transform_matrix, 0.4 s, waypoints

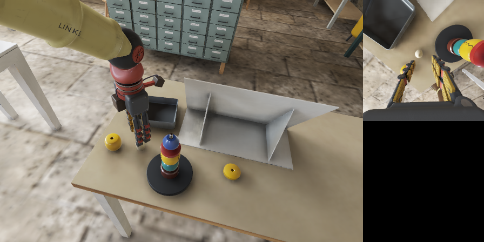R 638 -352 112, -1 -1 -100, -79 -61 1, 50. Camera 255 -461 604, 67 -4 -74, 1 -100 6
matrix: 0.610 -0.792 -0.008 0.638 -0.792 -0.610 -0.006 -0.352 0.000 0.010 -1.000 0.112; gripper: 0.050

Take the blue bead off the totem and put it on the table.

matrix: 0.479 -0.857 0.190 0.567 -0.782 -0.515 -0.351 -0.388 0.398 0.019 -0.917 0.209; gripper: 0.066
